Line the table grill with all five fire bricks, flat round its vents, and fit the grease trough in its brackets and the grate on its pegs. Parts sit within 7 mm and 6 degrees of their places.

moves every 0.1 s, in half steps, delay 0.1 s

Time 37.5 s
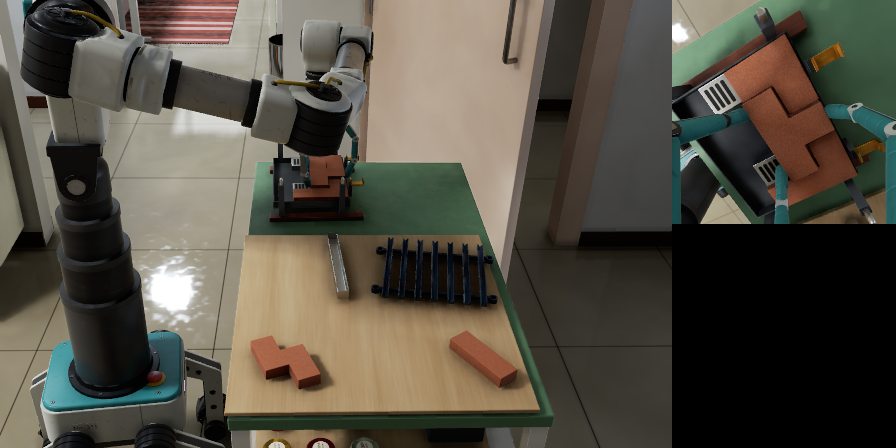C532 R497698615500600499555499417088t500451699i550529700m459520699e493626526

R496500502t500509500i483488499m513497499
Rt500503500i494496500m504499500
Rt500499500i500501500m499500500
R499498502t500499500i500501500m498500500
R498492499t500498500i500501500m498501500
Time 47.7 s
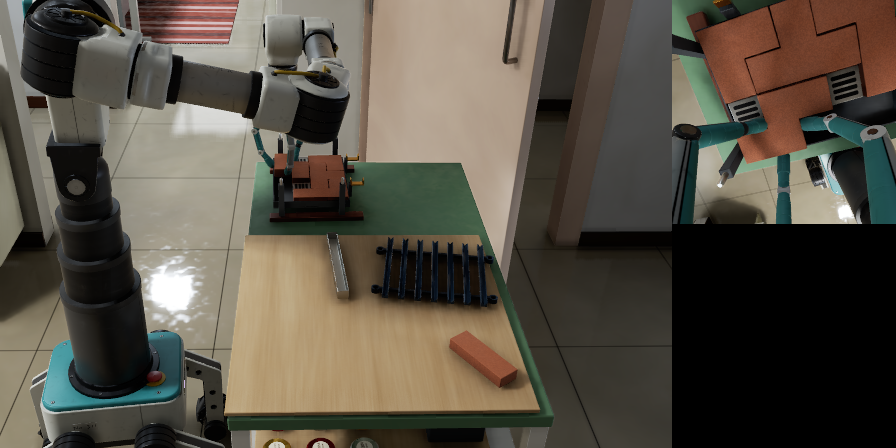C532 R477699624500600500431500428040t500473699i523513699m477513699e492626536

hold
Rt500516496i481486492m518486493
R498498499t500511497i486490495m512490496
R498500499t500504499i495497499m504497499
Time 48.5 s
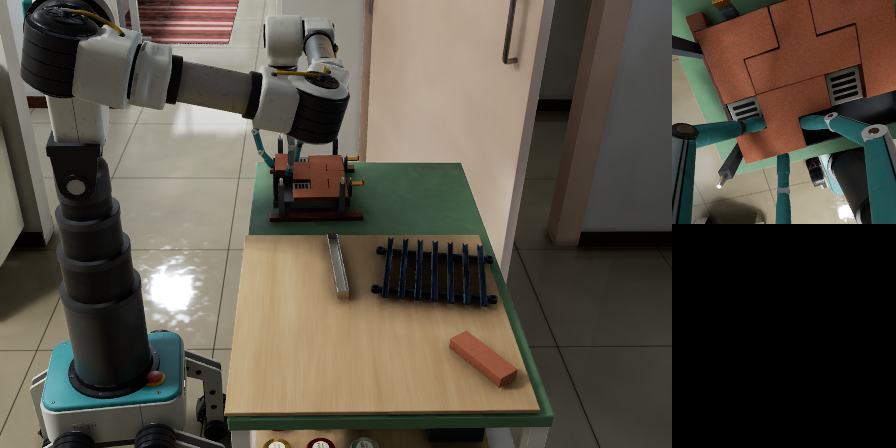C532 R477699624500600500431500428044t500470699i525514699m476513698e492626536

R501480496t500498500i502501500m497502501
R509454482t500492500i507504500m493504500
R522430459t500494501m493504501
R540412425500502500500i505503500
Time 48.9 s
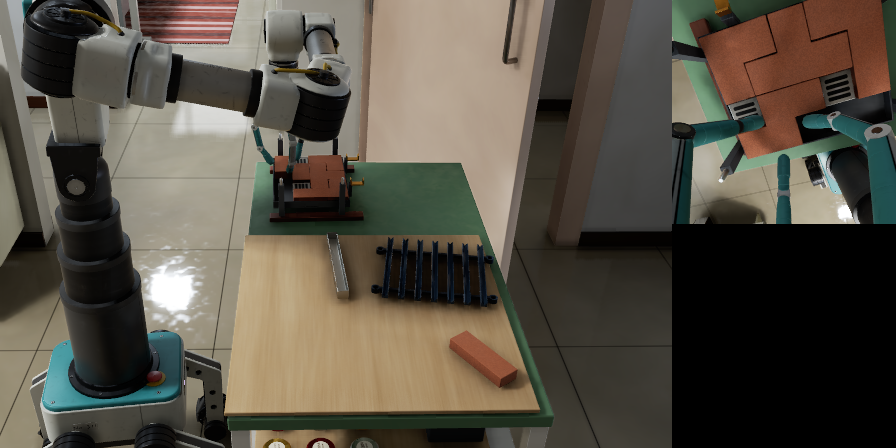C532 R479693621500600500431501428058t500464699i531517699m470517699e493622533

R556406397500504500500t500499500
R567420373500506500500t500499500
R573440365499506502500i500501500
R574466360497506500500
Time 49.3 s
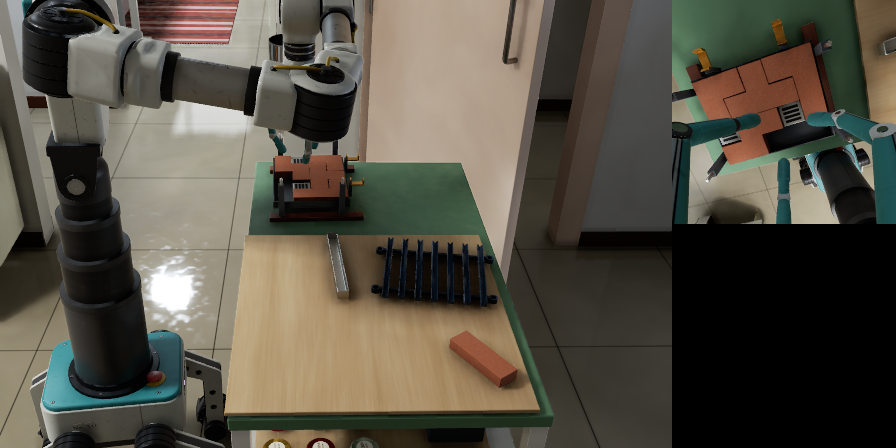C532 R490679601500600501429501430062t500462699i532518699m468518700e494615512

R576482362497506500500
R576494362
R576498362500506500500
R576498362500506500500
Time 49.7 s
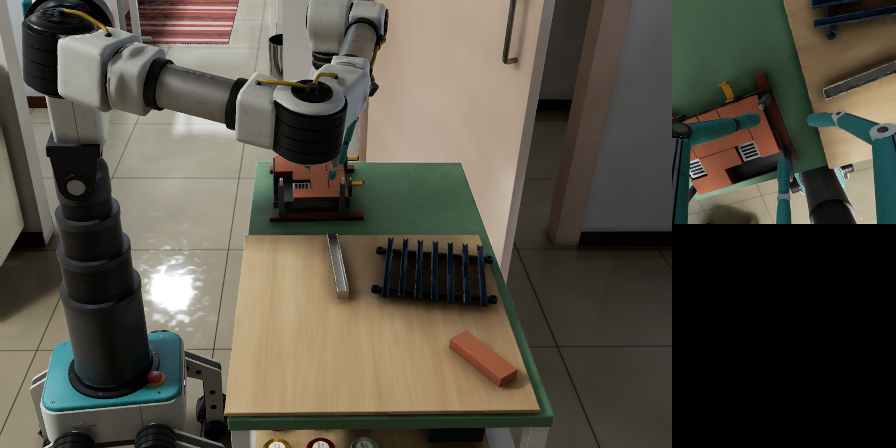C532 R503677577500600501427500432062t500462699i532519699m468518700e489613490

R574498360498506499500
R574500360498506499500
R576502362497506500500
R576508362
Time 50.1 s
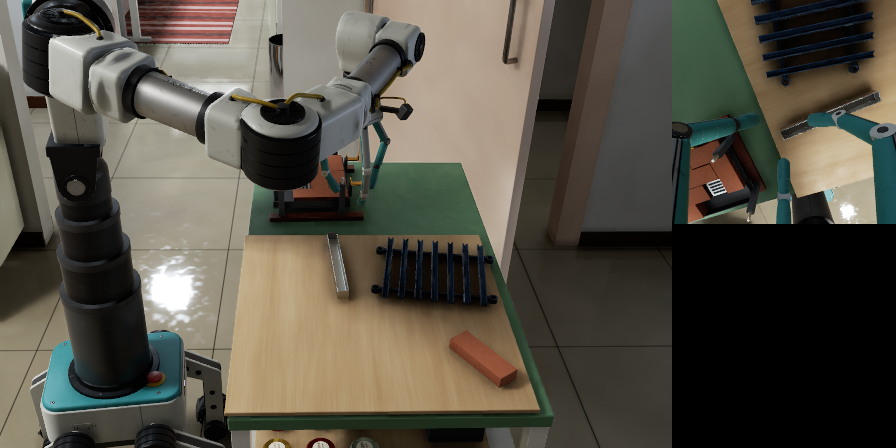C532 R516678553500600501424500435062t500462699i532519699m468518700e480612472

R576512362498506499500
R576522362498506499500
R575530359498506499500
R577540360498506499500
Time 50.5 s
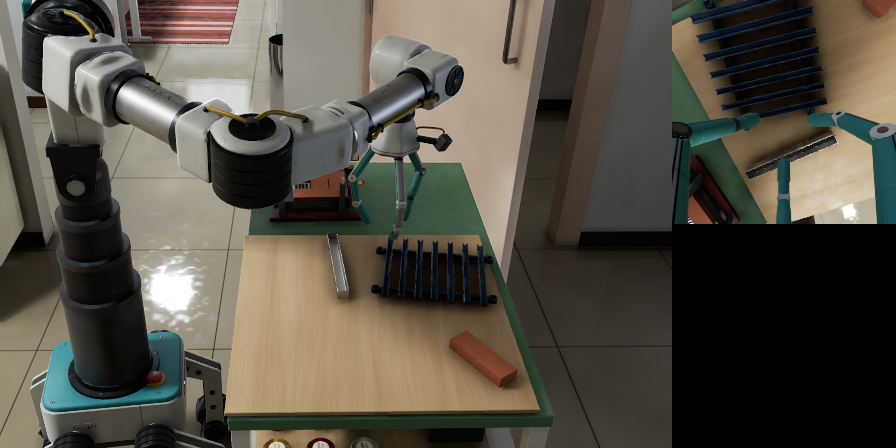C532 R530681529500600500422500437062t500462699i532519699m468518700e472612462

R575546359498506499500
R576546362500506497500e479504479
R574546360498506499500
R576542362
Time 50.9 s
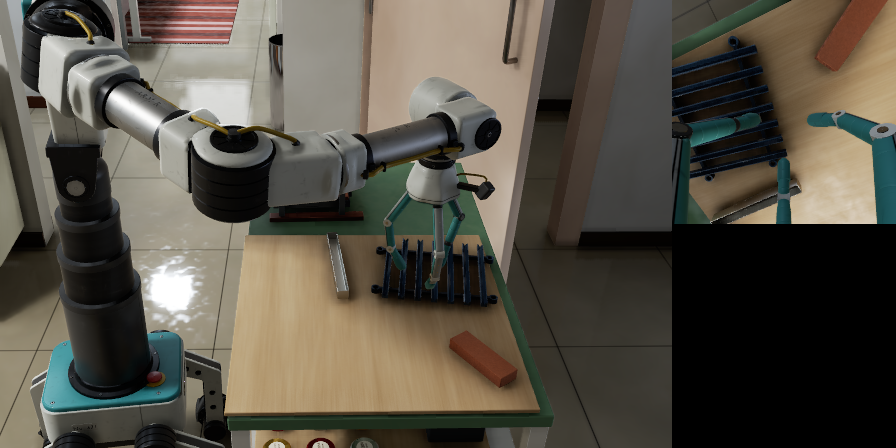C532 R543689505499600500420500440062t500462699i532519699m468518700e468612458

R575536363498506499500
R566528374
R558518391500504497500
R540510425
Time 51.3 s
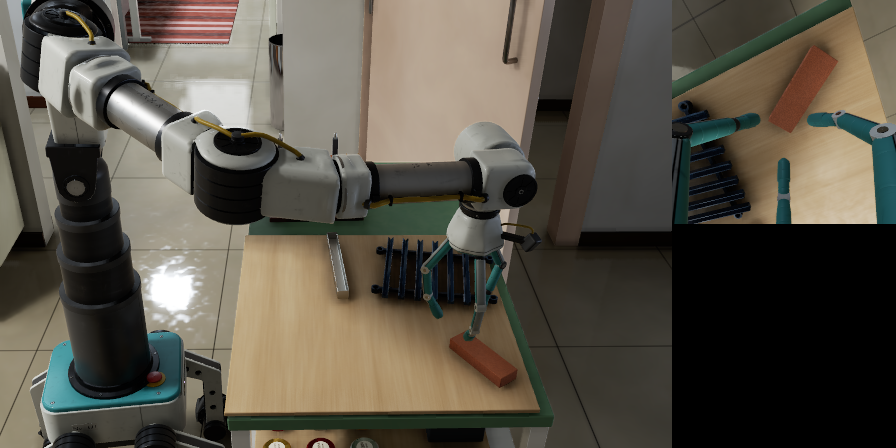C532 R555695483499600500418499442062t500462699i532519699m468518700e469614460

R524502455
R509498482498502499500
hold
hold
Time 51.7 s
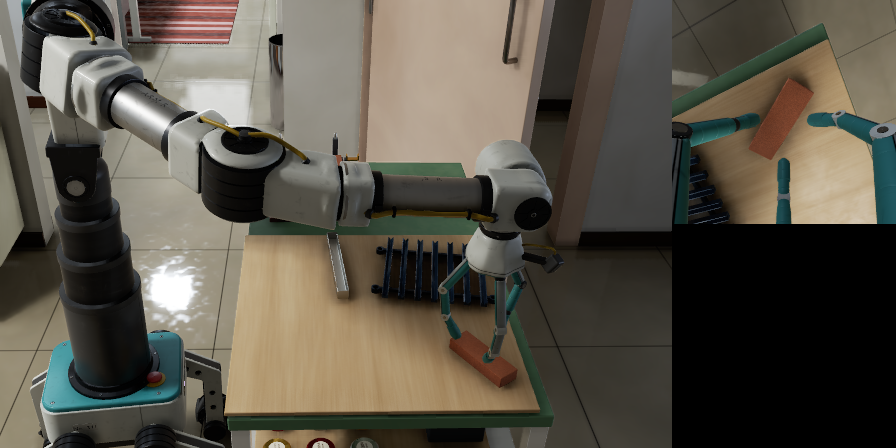C532 R559696477499600500418500443062t500462699i532519699m468518700e471614462

R498496503498500499500
hold
hold
R496502502
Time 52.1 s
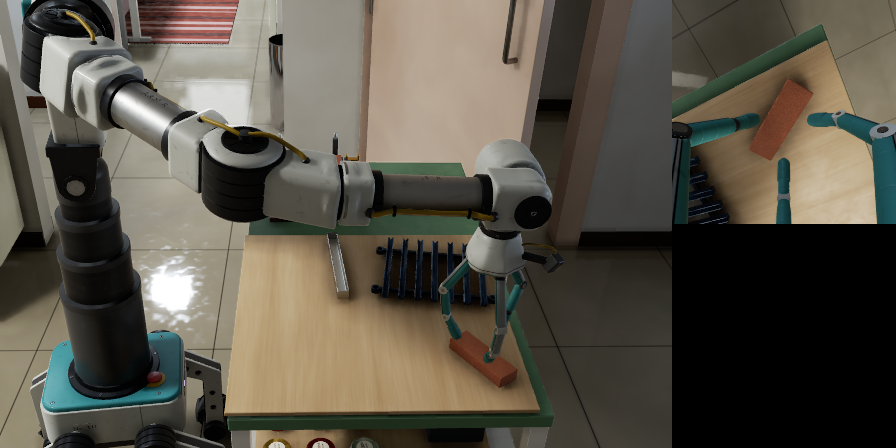C532 R559696477500600500418500443062t500462699i532519699m468518700e471614461

R498510503
R498520503
R498528503500500497500
R497530500
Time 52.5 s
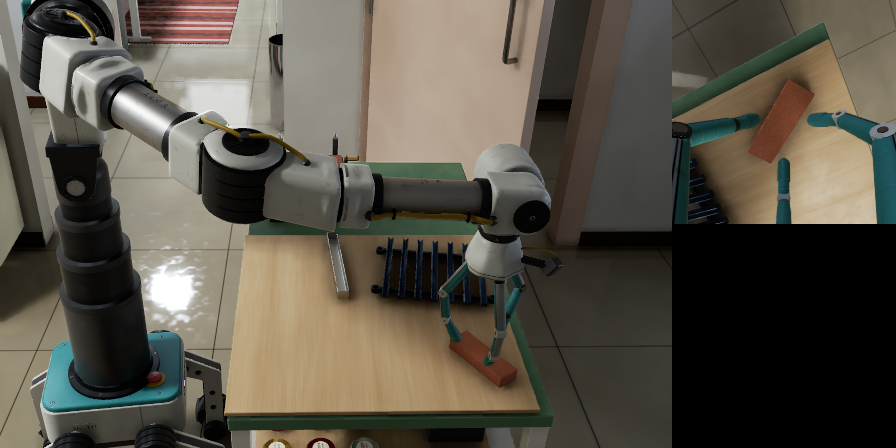C532 R559699477500600500418500443062t500462699i532519699m468518700e471615462

R497530500t500503500i498499500m503499500
R499520502t500508500i493496500m508496500
R498514503t500512500i490494500m511494500
R496506502t500512500i490494500m511494500
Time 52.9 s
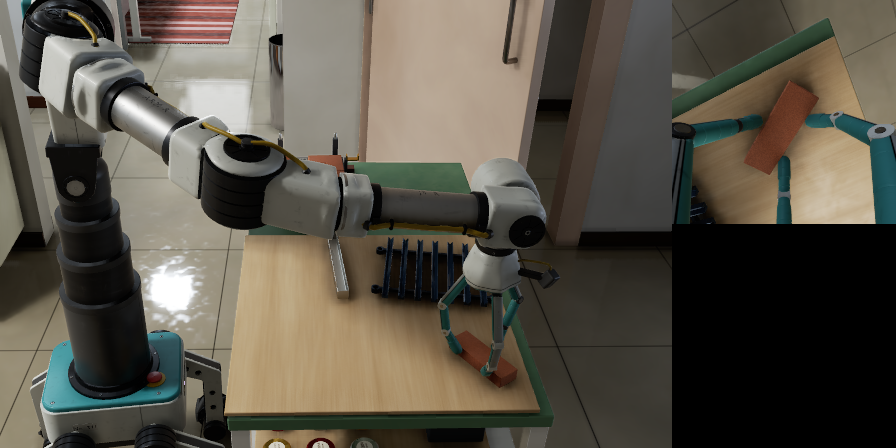C532 R559704477501600500418500443049t500469700i527516699m474516700e470617462

Rt500499500i490494500m499500500
Rt500504499i496497499m504496498
Rt500509497i493494497m509492496
Rt500515496i491492496m515490495
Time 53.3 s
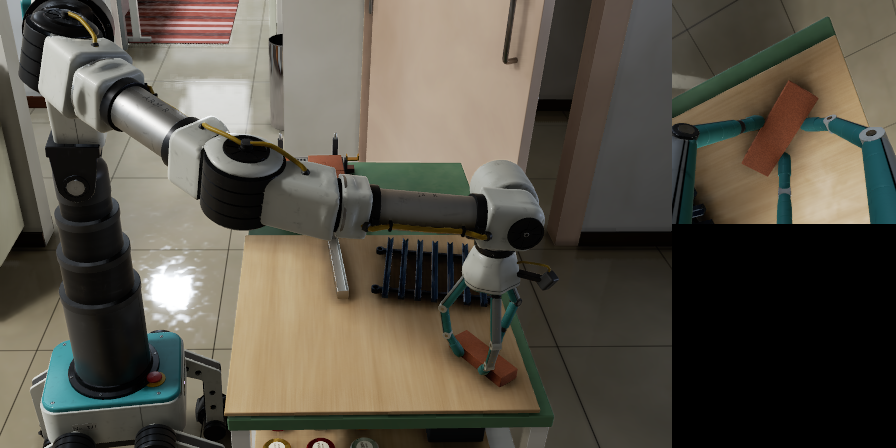C532 R559704477501600500418501443045t500469700i523515699m476515699e470617462

Rm512491497
Rt500512497i491491497m511490497
Rm509489497
Ri491490497
hold
R499494502
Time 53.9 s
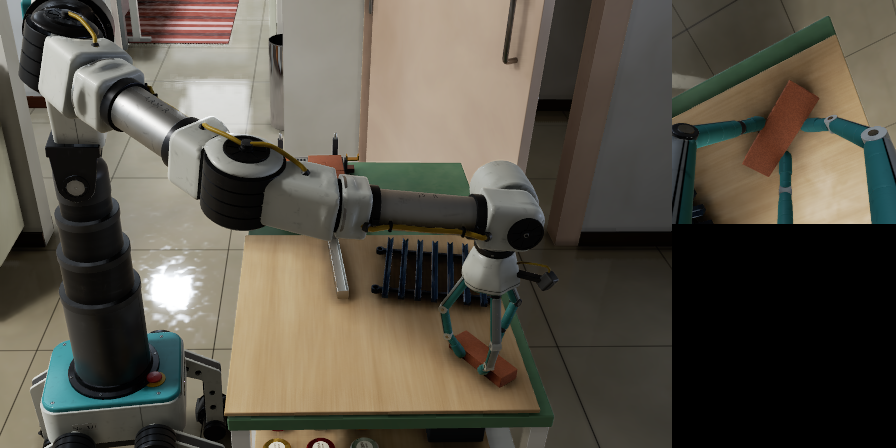C532 R559704477501600500418501443043t500470699i523515699m478515699e470618462

R499486502
R495466506500502500500i492490497m509489497
R490436513
R477408533500504500500
R459392564500506500500i489493497m512492497
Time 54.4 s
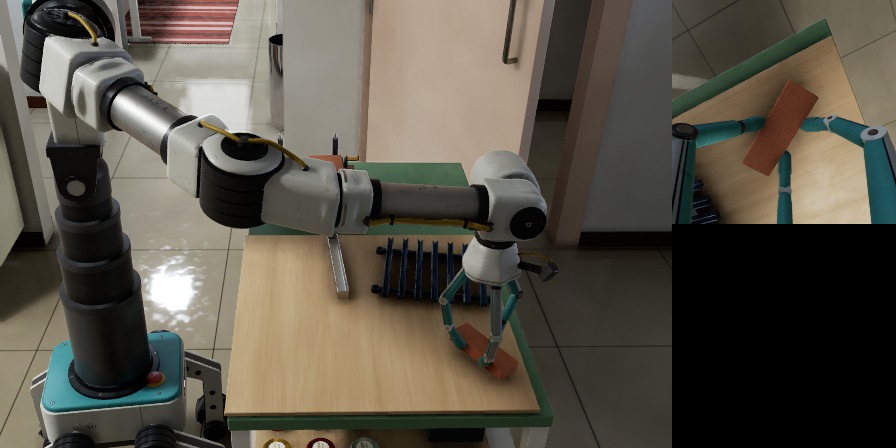C532 R558697478501600500417501444043t500469699i523514699m478514699e469614460

R437392595500512500500
R420398620502514501500
R409420632500516503500i492493497m509490496
R407446638500516503500
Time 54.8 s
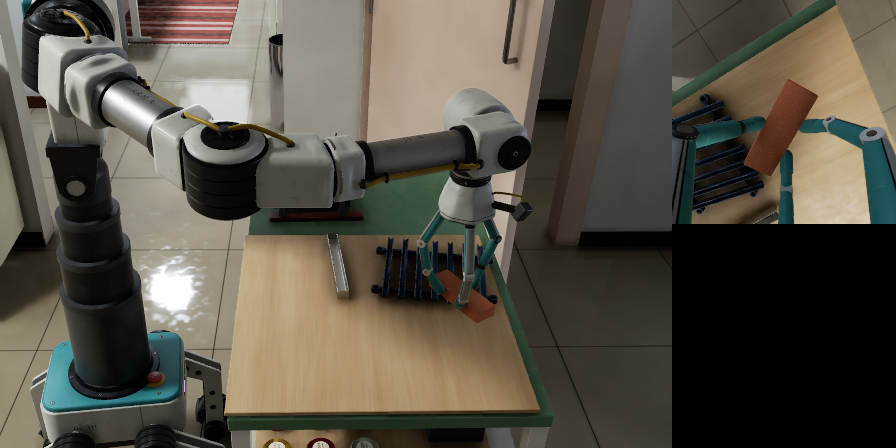C532 R546680496501600500413501450041t500470699i520514699m480515699e466609456

R406472639500518503500e505496504
R407488641502518501500i493493497m509489496e511500511
R407494641502518501500
R406496639502518501500
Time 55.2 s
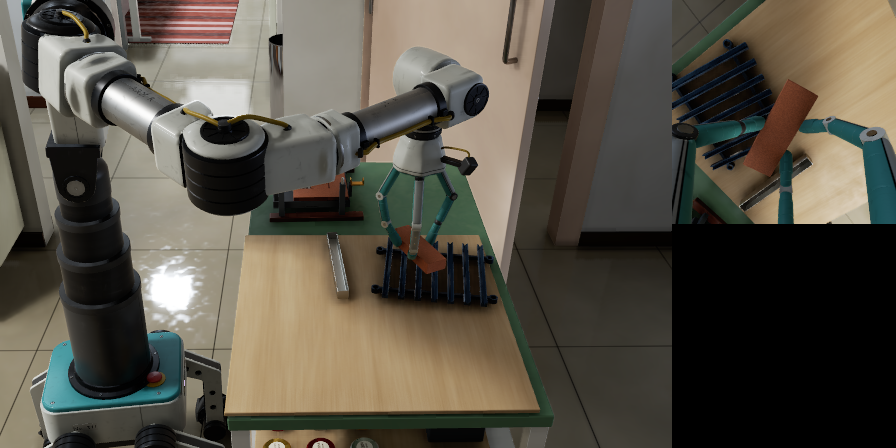C532 R531677520501600500409501459041t500469699i520514698m479515699e467609457

R406498639502518501500
R406496639502518501500i494492498m509488497
R407496641502516501500
R407496641500516503500
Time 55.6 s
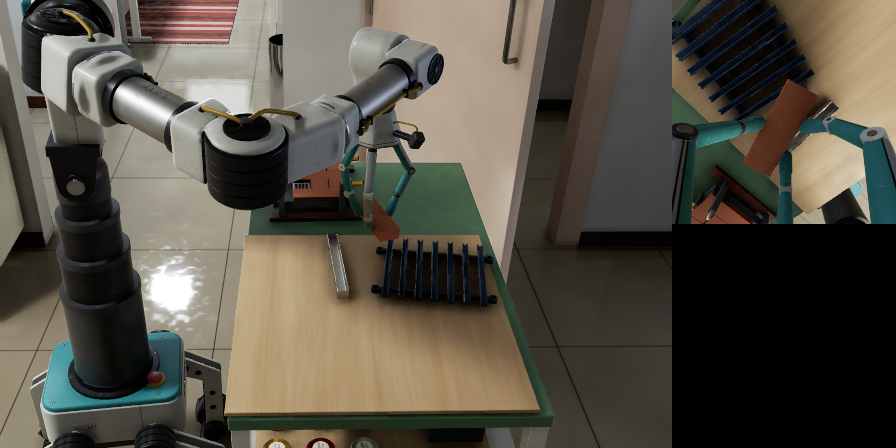C532 R515677543501600500405501469041t500469699i520514698m479514699e474611465

R407496638499518502500e554510577
R407496638499518502500e556510588
R407496638500518500500e554512597
R407496641502518501500e552514610
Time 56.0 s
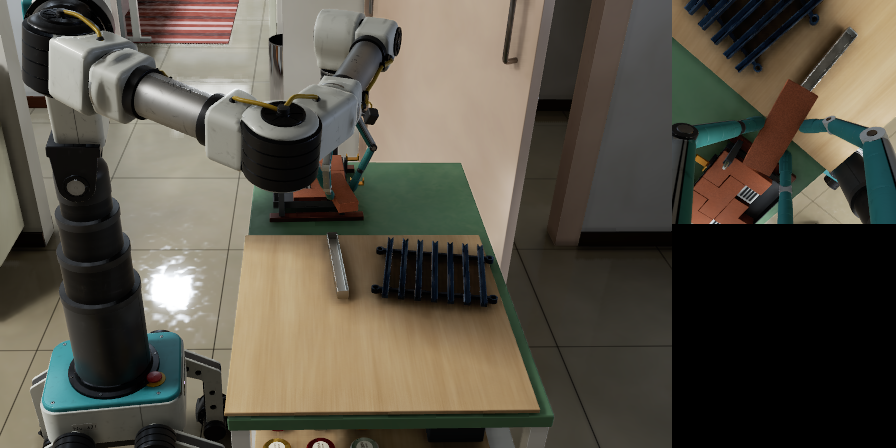C532 R500677567500600499402500479041t500469699i521514698m479514699e484613481

R406496639502518501500i495492498m508488496e548512618
R407496638502518501500
R412500632500516500500
R420504620500514500500
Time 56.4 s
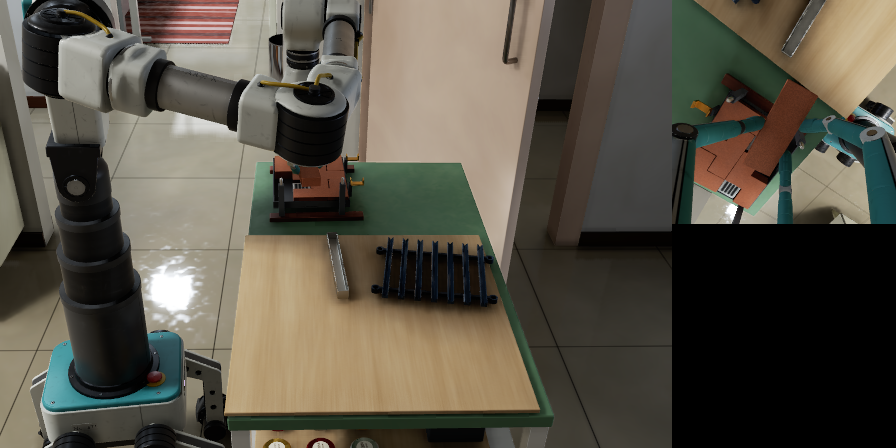C532 R484677590500600500401500489041t500469699i521514698m479514699e492615503

R434512596500512500500
R454518563
R474516533
R490510513503502500500
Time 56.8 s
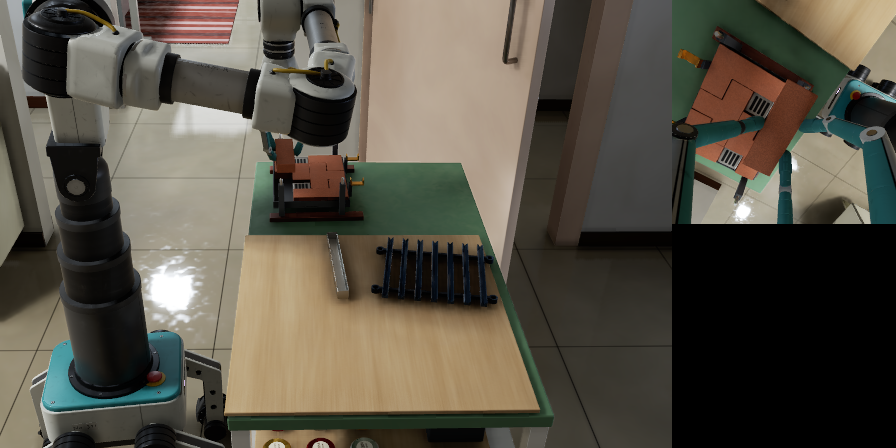C532 R476680603500600499400500494041t500469699i521514698m479514699e494617518

Ri496492498m507487496
hold
hold
R498496503498500499500
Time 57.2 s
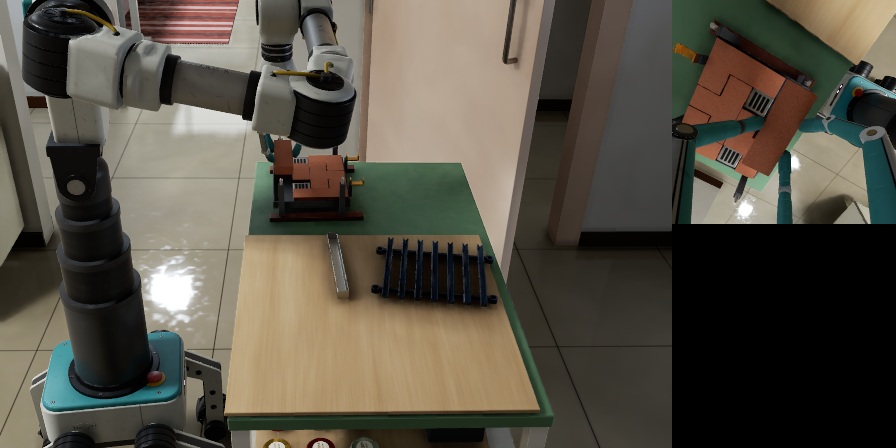C532 R476681604500600500400500495041t500469699i521513698m479513698e494618517

R496496505498502499500
R495502506496502499500
R495510506496504499500
R496524505
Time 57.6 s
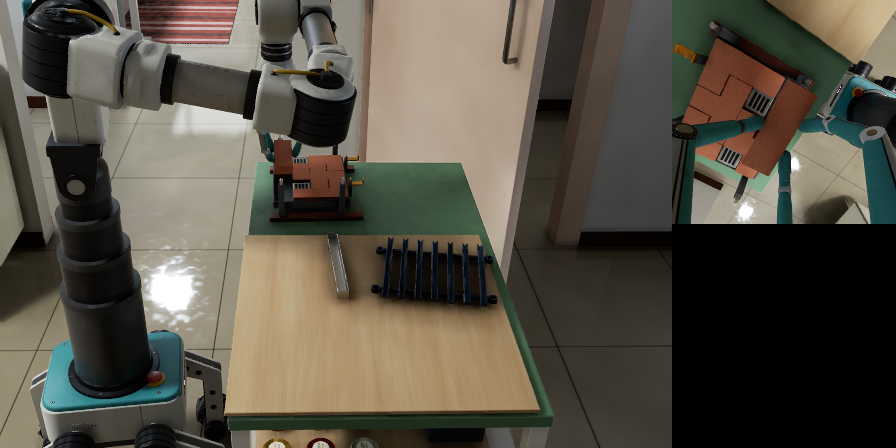C532 R475681604500600499400500496041t500469699i521513698m479513698e494618519

R498536503
R499546502
R499546502
R496542502
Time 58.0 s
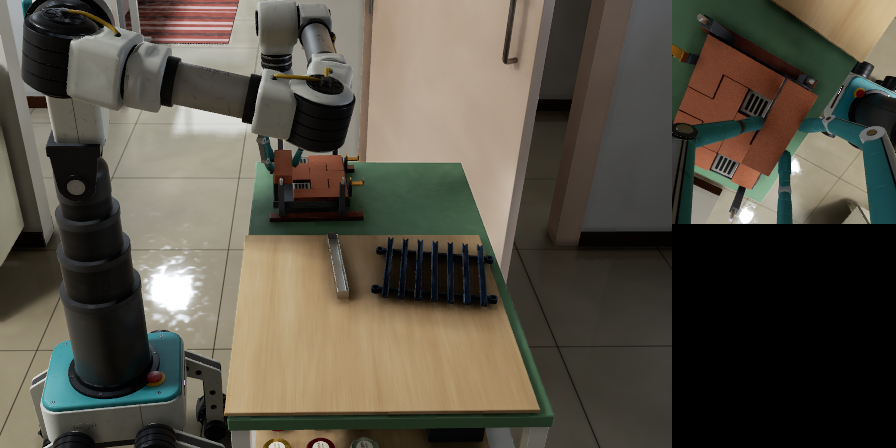C532 R475689604500600498400500497041t500469699i521513698m479513698e494622519

R496534502
R499526502i497492498m507488497
R499520502
R499518502
